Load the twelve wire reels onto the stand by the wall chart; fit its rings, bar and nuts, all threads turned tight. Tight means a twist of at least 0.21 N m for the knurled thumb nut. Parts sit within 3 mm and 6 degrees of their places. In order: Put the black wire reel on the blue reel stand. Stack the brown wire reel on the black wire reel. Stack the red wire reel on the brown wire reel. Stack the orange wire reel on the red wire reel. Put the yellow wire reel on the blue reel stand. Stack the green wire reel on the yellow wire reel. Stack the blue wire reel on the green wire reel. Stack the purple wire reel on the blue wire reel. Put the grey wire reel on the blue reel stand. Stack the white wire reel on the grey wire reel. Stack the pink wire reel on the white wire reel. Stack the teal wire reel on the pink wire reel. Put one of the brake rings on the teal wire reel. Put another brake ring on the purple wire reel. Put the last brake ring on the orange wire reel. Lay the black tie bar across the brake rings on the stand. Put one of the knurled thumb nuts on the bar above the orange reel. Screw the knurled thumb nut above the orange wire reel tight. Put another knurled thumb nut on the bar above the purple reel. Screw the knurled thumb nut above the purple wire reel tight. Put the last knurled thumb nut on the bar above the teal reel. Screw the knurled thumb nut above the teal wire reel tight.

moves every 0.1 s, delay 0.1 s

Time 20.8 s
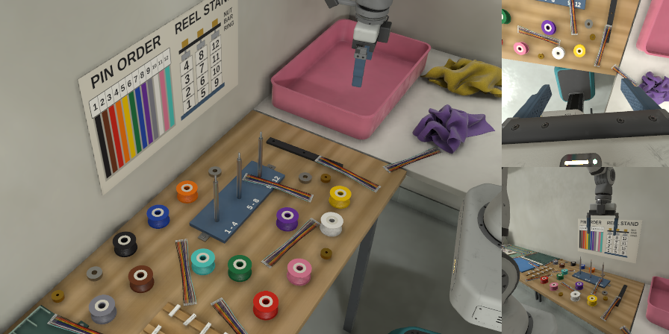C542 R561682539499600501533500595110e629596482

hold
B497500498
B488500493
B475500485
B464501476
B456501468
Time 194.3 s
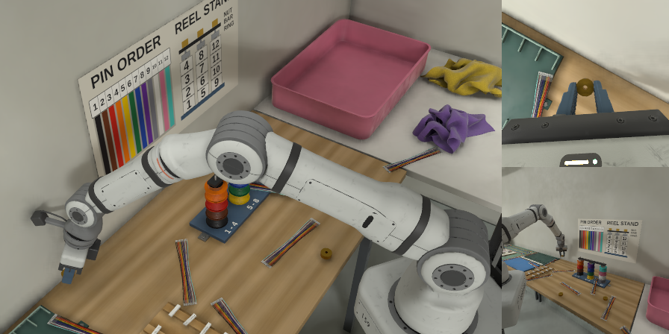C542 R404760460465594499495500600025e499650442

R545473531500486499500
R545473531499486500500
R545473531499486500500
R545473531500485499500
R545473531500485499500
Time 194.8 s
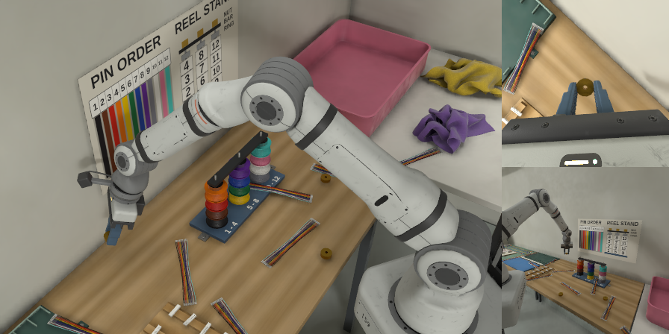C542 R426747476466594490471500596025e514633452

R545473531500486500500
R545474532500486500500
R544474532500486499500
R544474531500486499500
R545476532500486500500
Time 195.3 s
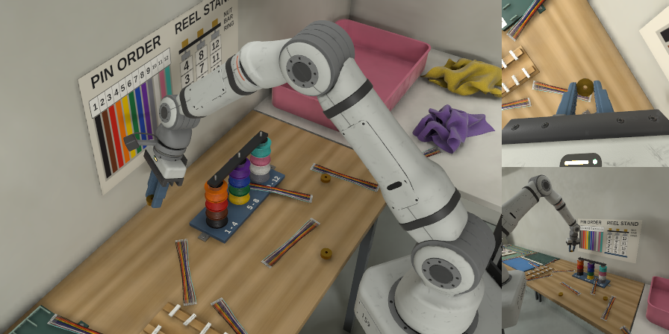C542 R449733491470594482449500586025e529623459

R547479533500486500500
R548487533500486500500
R546495532500486499500
R539500527500488499500
R529501521501492499500
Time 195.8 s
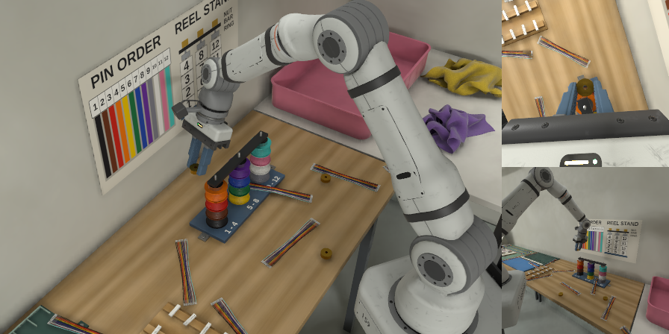C542 R472726507475594476430500571025e540619467

R517501511501495500500
R507500505
hold
R500500501
hold
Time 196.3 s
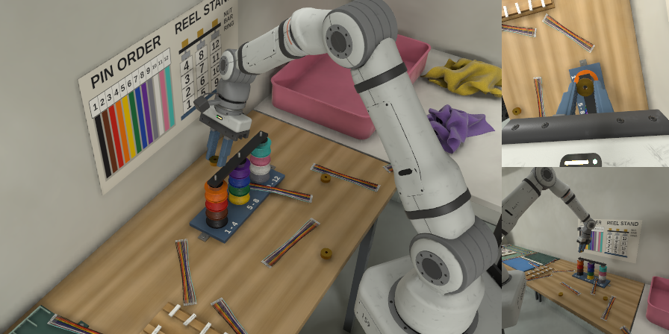C542 R479727511477594475425499566025e542619468

hold
R500509500
R500518499
R500522499
R500519500
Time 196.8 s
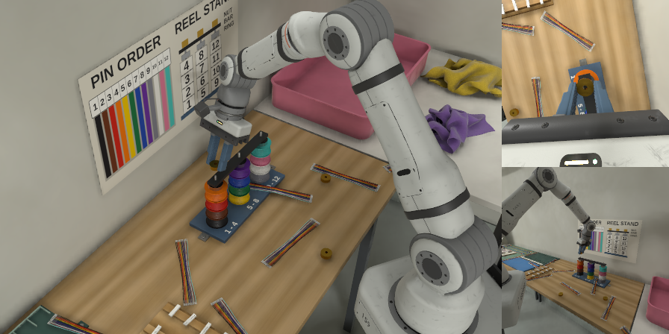C542 R479732511477594475425499566025e540621470

R500513500
R500510500
R500507500
R500506500
R500503500
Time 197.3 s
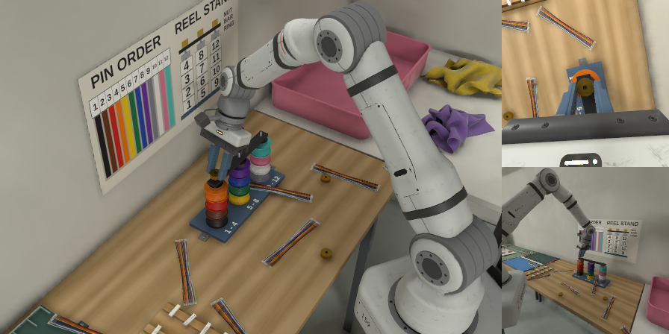C542 R479738511477594475425499566025e539624472

hold
R500501500
hold
hold
R500501500500500500510
R500501500500500500509
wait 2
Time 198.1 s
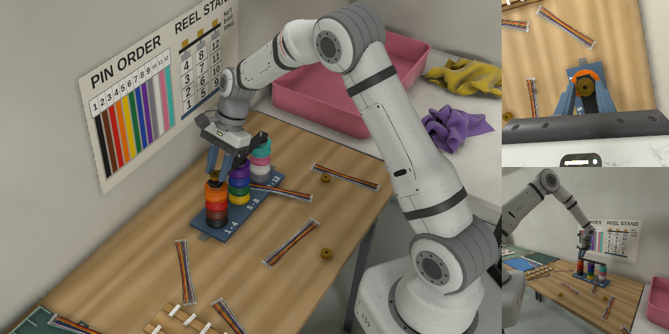C542 R479738511477594475425499566034e539624472

R500500500501500499500
R500500500503500497500
R500500500507500493500
R500500499511500490500
R500500500514500489500
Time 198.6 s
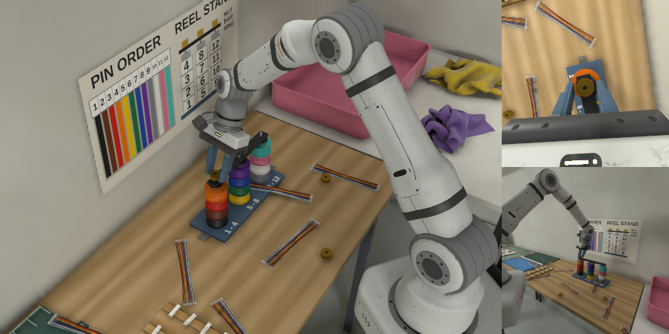C542 R479738511483597481425500566034e537623469

R500501500514500489500
R500501500511500490500
R499500500508500493500
R499499501505500496500
R500499500
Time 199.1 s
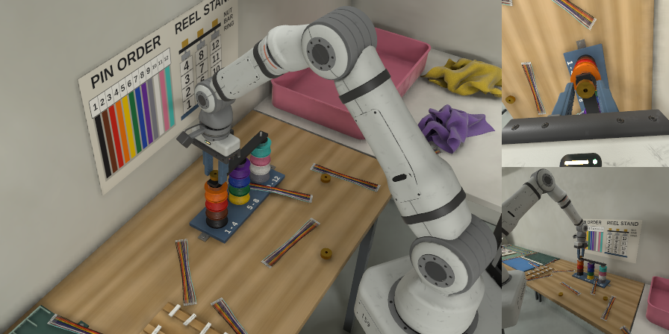C542 R478738511498600499425499566034e533622464

hold
hold
R500500500
R500500500500497500500
R500500500500480500500
R500500500500461500500
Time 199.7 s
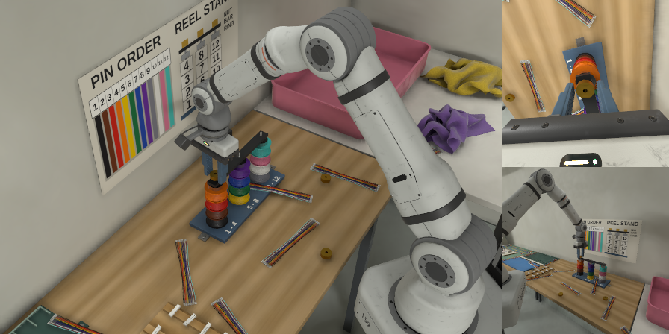C542 R478738511499600501423499564034e533622463

R500500500500450500500
R500500500500451500500
R500500500500467500500
hold
hold
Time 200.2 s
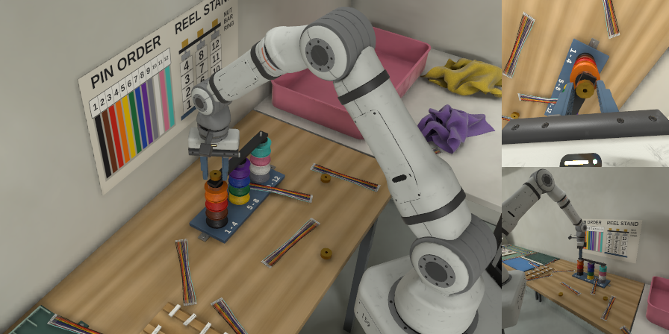C542 R478738511499600501400499500034e533622463

R501500500500500500485
hold
hold
hold
R500500500500504500500
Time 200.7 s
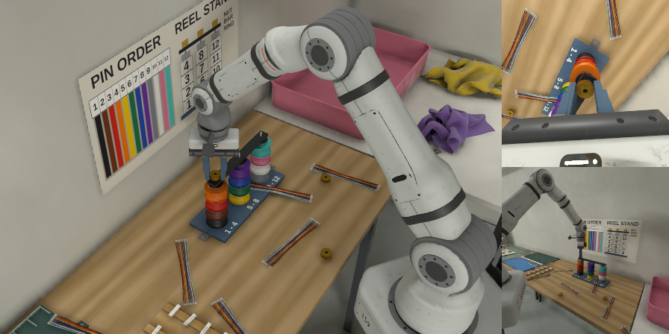C542 R478739511499600501400499499025e533622463

R500500500500522500500
R500500500500542500500
R500500500500554500500
R500499500500557500500
R500499500500558500500
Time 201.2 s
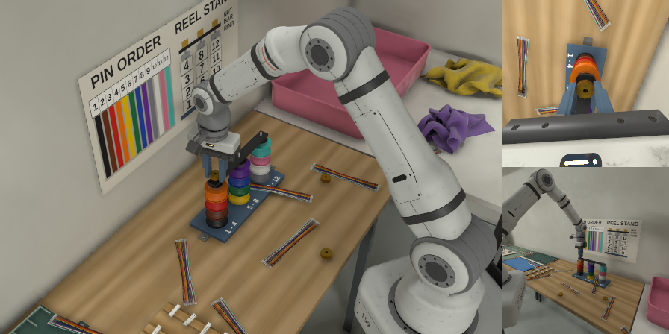C542 R478739511499600501416499554025e533622463

R500499500500558500500
R500499500500557500500
R500499500500557500500
R500499500500557500500
R500499500500557500500
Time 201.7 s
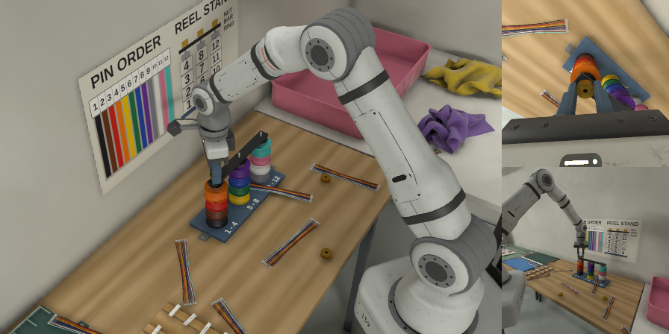C542 R478739511499600500499500600025e533622463

R500499500500557500500
R500499500500558500500
R500499500500558500500
R500499500500557500500
R500499500500557500500
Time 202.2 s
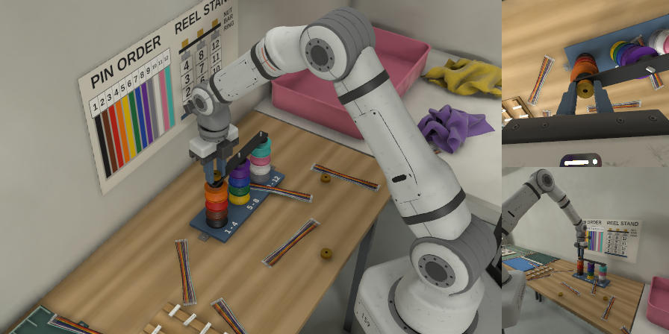C542 R478739511499600500583500556025e533622464

R500499500500557500500
R500499500500557500500
R500499500500557500500
R500499500500558500500
R500499500500558500500
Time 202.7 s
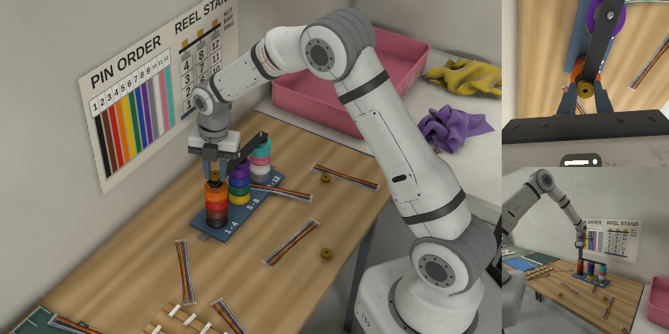C542 R478739511499600500588501453025e533622464

R500499500500557500500
R500499500500557500500
R500499500500557500500
R500499500500557500500
R500499500500557500500
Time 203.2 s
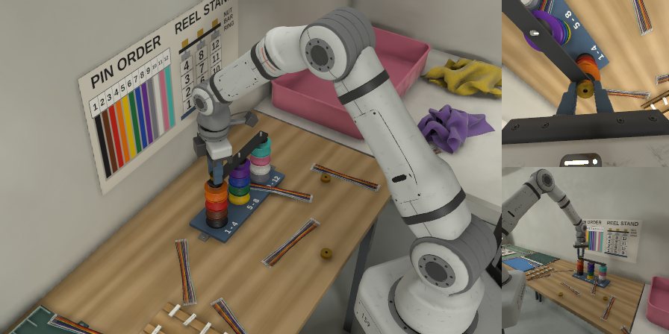C542 R478739511499600500519501402025e533622464

R500499500500554500510
R500499500500536500509
hold
hold
R500500500500500500500
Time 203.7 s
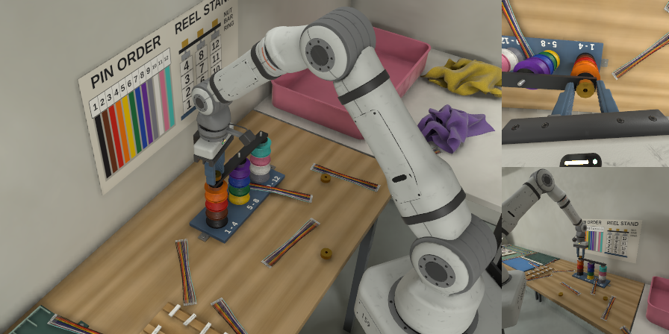C542 R478739511499600501459500409034e533622463

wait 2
R501500500500477500500
R501500500500453500500
R500500500500440500500
R500499500500440500500
R500500500500440500500
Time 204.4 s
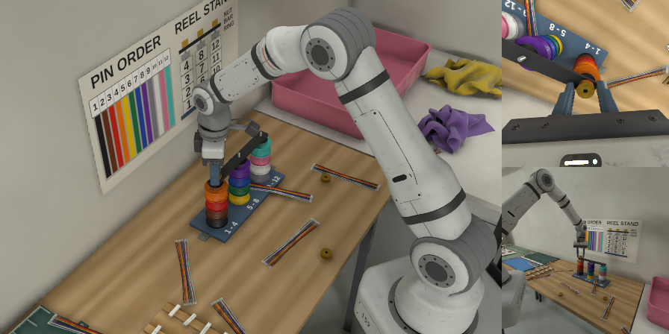C542 R478739511499600501518501402034e533622463

R500500500500439500500
R500500500500439500500
R500499500500439500500
R500499500500440500500
R500500500500440500500
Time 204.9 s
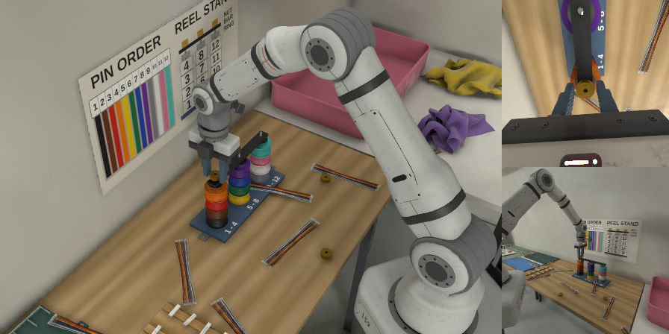C542 R478738511499600501594501467034e533622463

R500500500500439500500
R500500500500439500500
R500500500500439500500
R500500500500440500500
R500500500500440500500
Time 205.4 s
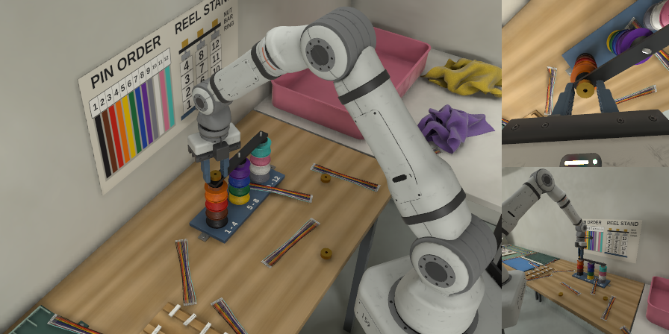C542 R478739511499600500576501565034e533622464

R500500500500439500500
R500500500500439500500
R500500500500439500500
R500499500500440500500
R500499500500440500500
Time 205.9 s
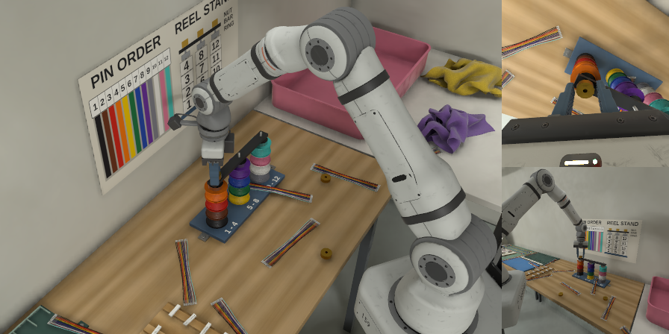C542 R478739511499600500472500596034e533622464

R500500500501439500500
R500500500500439500500
R500500500500439500500
R500500500500440500500
R500500500500440501500
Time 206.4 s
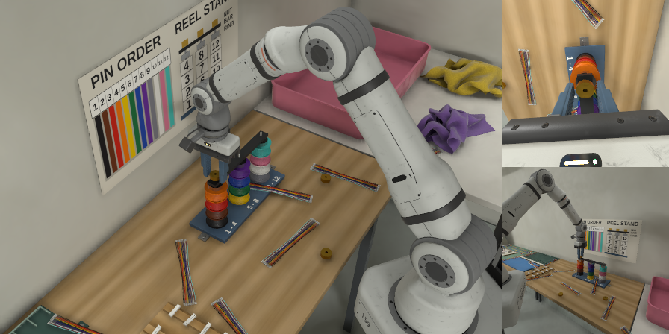C542 R478739511500600500406500533034e533622464

R500499500500443500500
R501500500500462500500
R500500500
hold
R500499500500500500485
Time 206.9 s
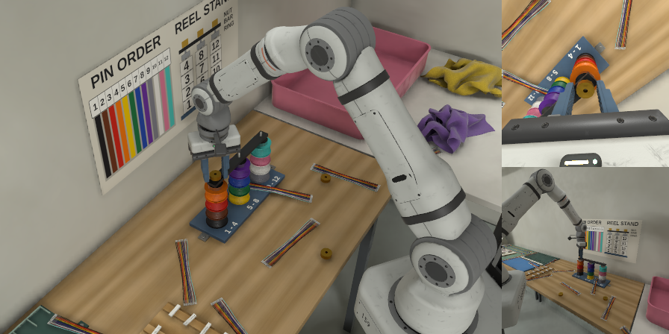C542 R478739511499600501405500470034e533622463

hold
R500500500
hold
R500500500500504500500
R500500500500523500500
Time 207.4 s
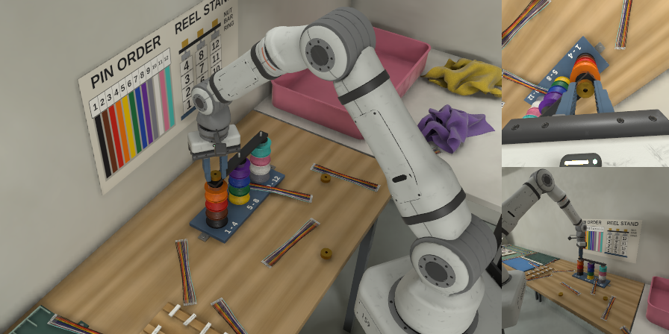C542 R478738511499600500405500470026e533622463

R500500500500545500500
R500500500500558500500
R500500500500561500500
R500500500500561500500
R500500500500560500500
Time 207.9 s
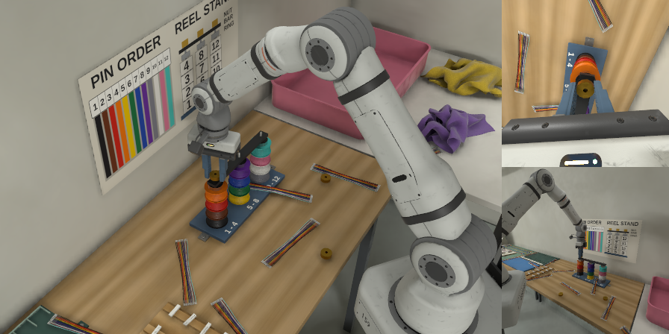C542 R478738511499600500413499549026e533622464

R500500500500560500500
R500500500500561500500
R500500500500561500500
R500500500500561500500
R500500500500561500500
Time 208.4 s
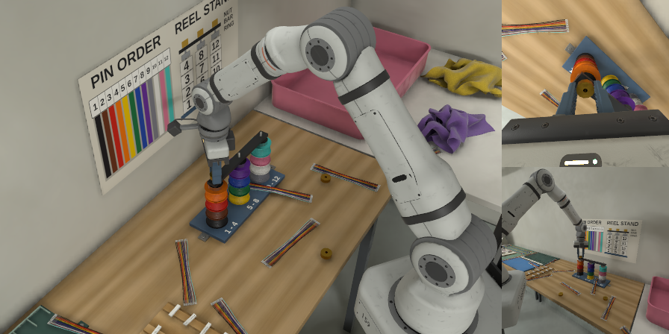C542 R478739511499600500499500600026e533622464

R500500500500561500500
R500500500500560500500
R500500500500560500500
R500500500500561500500
R500500500500561500500
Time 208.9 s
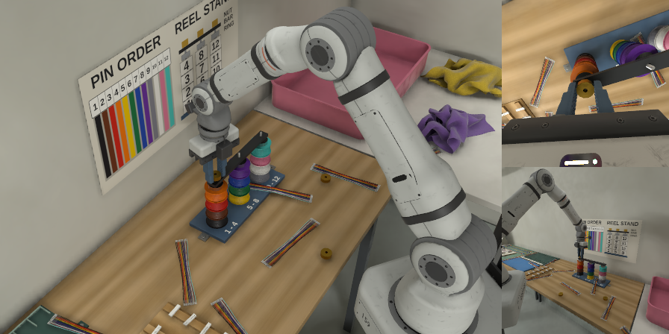C542 R478739511499600500586500551026e533622463

R500500500500561500500
R500500500500560500500
R500499500500560500500
R500499500500561500500
R500499500500561500500
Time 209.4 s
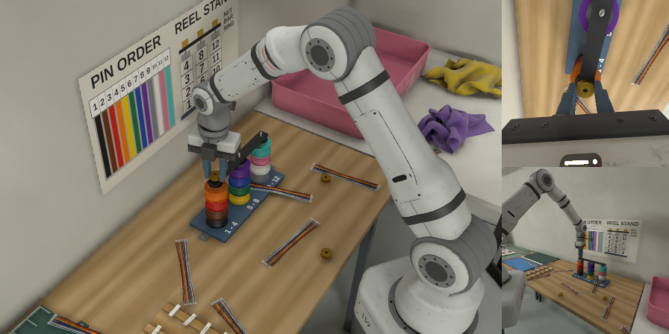C542 R478739511499600501587501452026e533622463

R500499500500561500500
R500499500500561500500
R500499500500561500500
R500499500500560500500
R500499500500556500510
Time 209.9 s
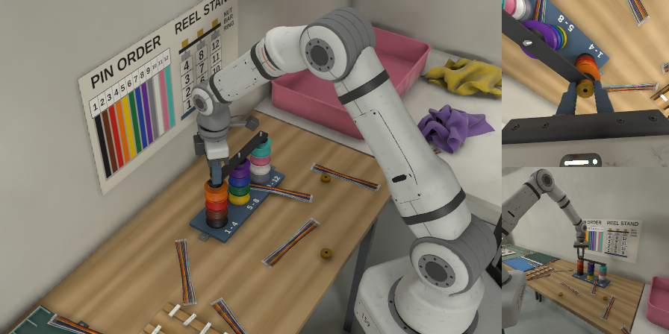C542 R478739511499600501501501400026e533622463

R500499500500537500508
R500499500500516500500
hold
hold
hold
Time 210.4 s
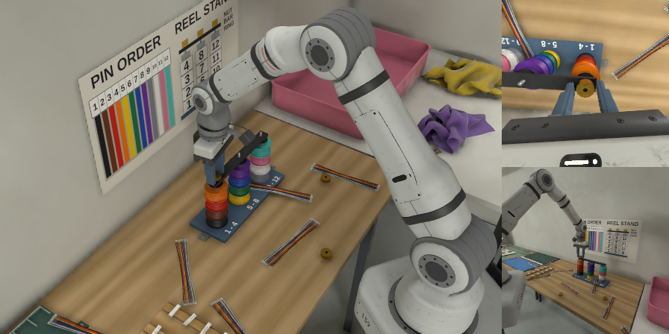C542 R478738511500600501459500409034e533622463

R500500500500477500500
R500500500500454500500
R500500500500440500500
R500500500500440500500
R500500500500439500500
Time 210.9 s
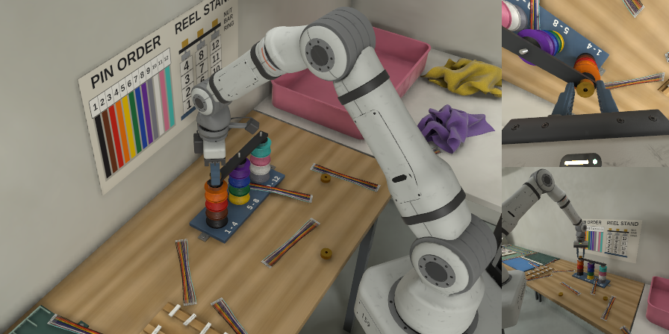C542 R478738511499600501529501404034e533622463

R501500500500439500500
R501500500499439500500
R500500500499440500500
R500500500500440500500
R500500500500439500500
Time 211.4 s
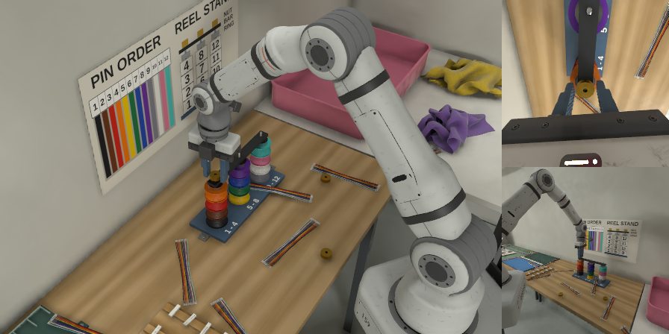C542 R478739511499600501599501487034e533622464

R500499500500439500500
R500500500500440500500
R500500500500440500500
R500500500500439500500
R500499500500439500500
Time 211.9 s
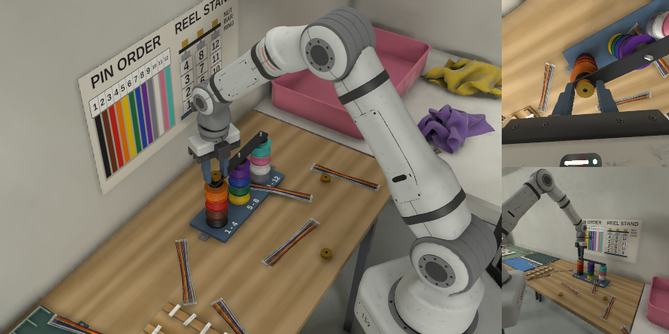C542 R478739511499600500569500573034e533622464

R500500500500439500500
R500500500500440500500
R500500500500440500500
R500500500500439500500
R500500500500439500500
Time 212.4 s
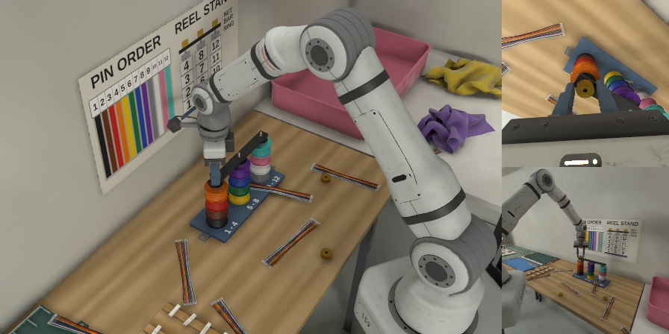C542 R478739511499600500472500596034e533622464

R500500500500439500500
R500500500500440500500
R500499500500440500500
R500499500500439500500
R500500500500439500500
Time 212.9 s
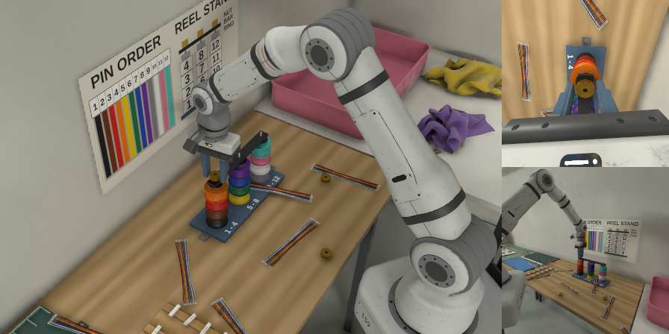C542 R478738511500600500403500523034e533622464

R500500500500443500500
R500500500500463501500
R500500500500484501500
R501500500
R501500500500500500485
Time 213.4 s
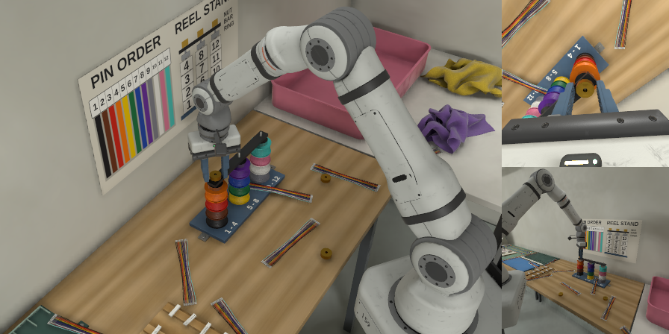C542 R478739511499600500405499469034e533622464

hold
hold
hold
R500499500500504500500
R500499500500523500500
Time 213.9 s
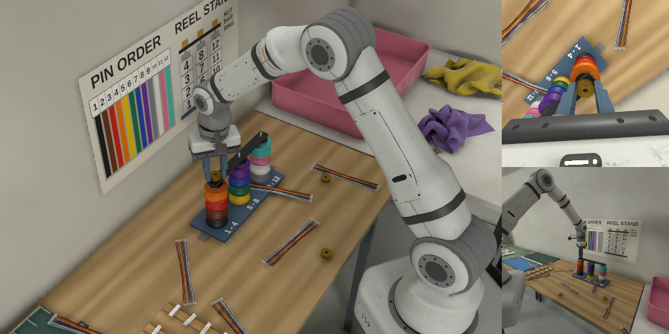C542 R478739511499600500404499471027e533622463

R500499500500545500500
R500499500500558500500
R500499500500560500500
R500499500500561500500
R500499500500561500500
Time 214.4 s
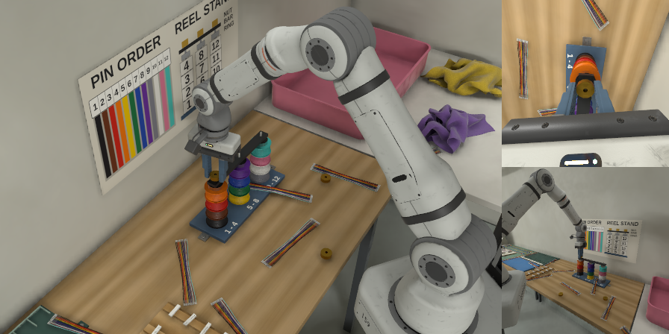C542 R478739511499600501418499558027e533622463

R500499500499561500500
R500499500499560500500
R500499500500561500500
R500499500500561500500
R500499500500561500500
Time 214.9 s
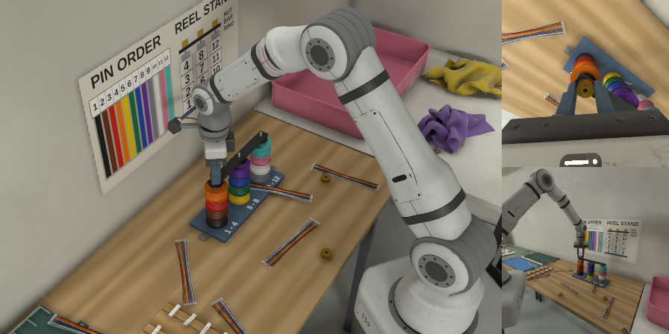C542 R478739511499600501509499600027e533622463

R500499500500560500500
R500499500500560500500
R500499500500561500500
R500499500500561500500
R500499500500561500500
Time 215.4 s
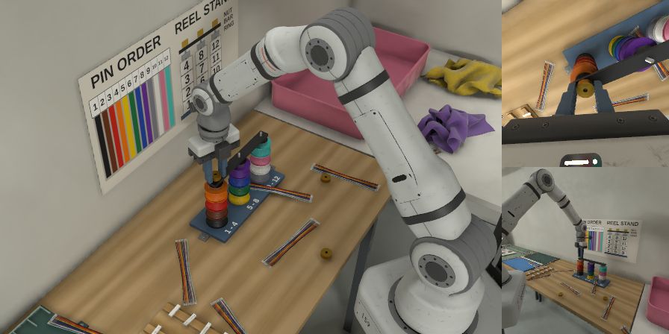C542 R478739511499600501591500542027e533622463

R500499500500560500500
R500499500500561500500
R500499500500561500500
R500499500500561500500
R500499500500560500500
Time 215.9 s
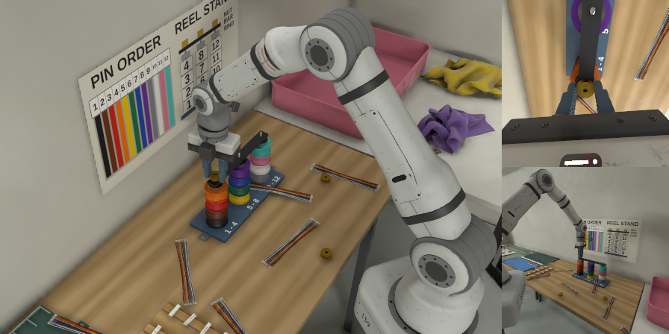C542 R478739511500600501582501442027e533622464

R500499500500560500500
R500499500500561500500
R500499500500561500500
R500499500500561500500
R500499500500557500510
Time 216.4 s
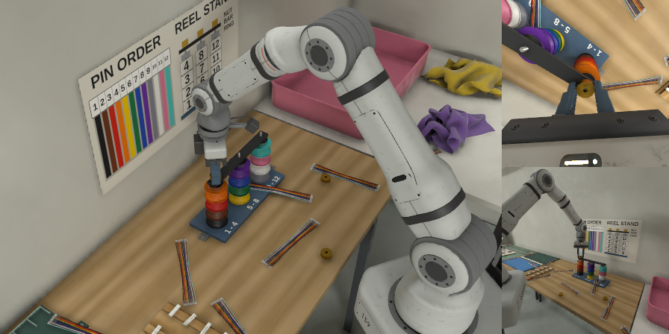C542 R478739511499600500491500400027e533622464

R500499500500537500507
R500499500500516500500
hold
hold
hold
R500500500500476500500
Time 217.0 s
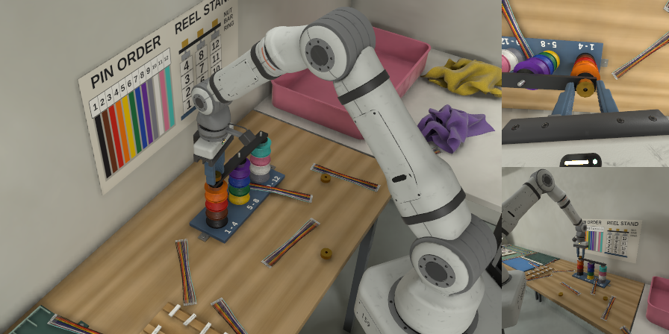C542 R478739511499600500459500409034e533622464

R500500500500453500500
R500500500500440500500
R501500500500440500500
R501500500500440500500
R500499500500439500500
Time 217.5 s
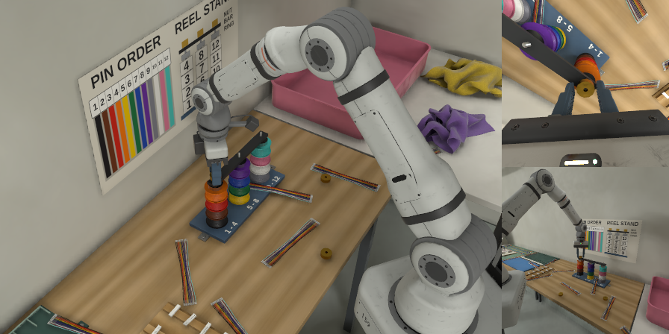C542 R479739511499600500538501408034e533622464

R500499500500439500500
R500499500500439500500
R500500500500440500500
R500500500500440500500
R500500500500439500500
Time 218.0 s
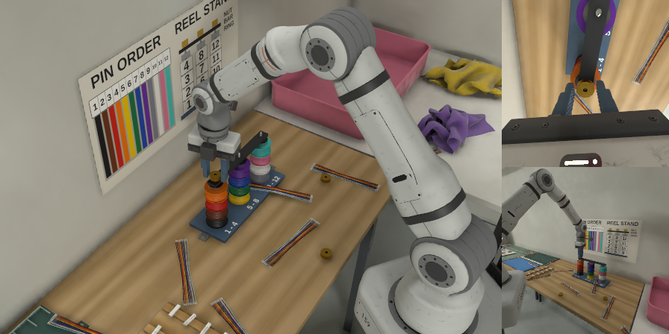C542 R478738511499600501599501487034e533622463

R500500500500439500500
R500500500500439500500
R500500500500440500500
R500500500500440500500
R500500500500440500500
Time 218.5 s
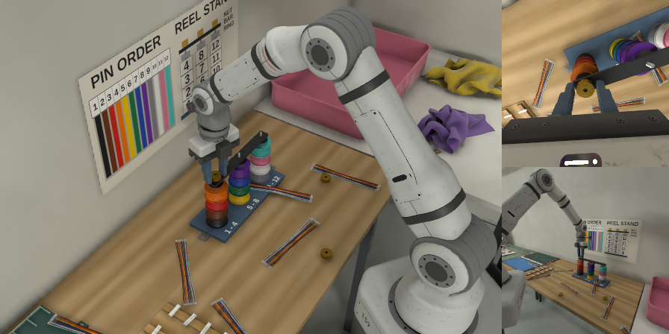C542 R478739511499600501561500579034e533622463

R500500500500439500500
R500500500500439500500
R501499500500439500500
R501499500500439500500
R500500500501440500500
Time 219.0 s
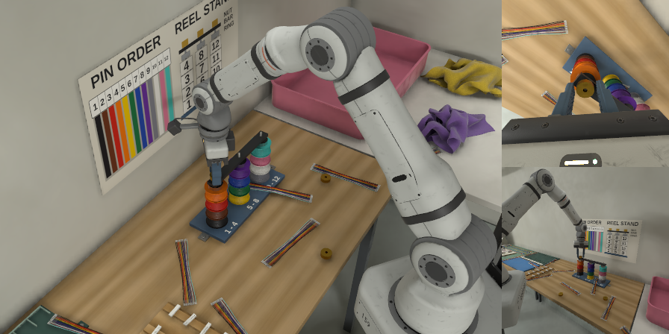C542 R479738511499600500461500592034e533622464

R500500500501440500500
R500500500500439500500
R500499500500439500500
R500500500500440500500
R500500500500443500500
